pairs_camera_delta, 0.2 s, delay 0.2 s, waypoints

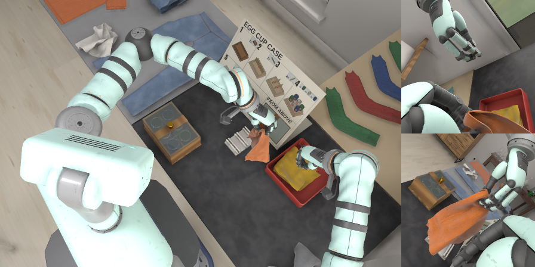R 287 89 965, -2 41 91, -61 -73 32, 0, tips 12 37 104, 19 44 105, 3 43 105. L 178 -10 1009, 4 45 89, -96 -24 16, 0, tips 13 -37 102, 19 -49 105, 4 -50 105. Base. Camera 1228, 0 -43 -90

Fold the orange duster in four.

R: position x=+0 y=+0 z=+0 rotation rx=+0.0 ry=-0.1 rz=+0.1 thumb thumb_x=+1 thumb_y=+3 thumb_z=-1 index index_x=+0 index_y=-2 index_z=-1 middle middle_x=+0 middle_y=-1 middle_z=+0 | L: position x=+0 y=+0 z=+0 rotation rx=+0.0 ry=+0.2 rz=+0.7 grip=-1 thumb thumb_x=+1 thumb_y=-11 thumb_z=-4 index index_x=-1 index_y=+8 index_z=-3 middle middle_x=+0 middle_y=+3 middle_z=-2 | base forward=+0 left=+0 turn_left=+0.0
